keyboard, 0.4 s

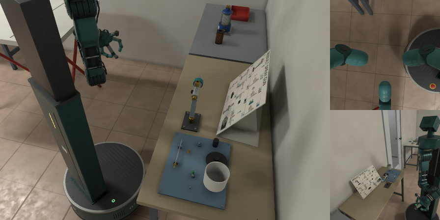R -258 810 1253, 49 87 1, -57 33 -75, 49, tips 0 -33 138, 29 17 138, -28 16 138. Base. Camera 1735, 1 70 71, 100 -2 0

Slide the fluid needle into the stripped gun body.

> r10
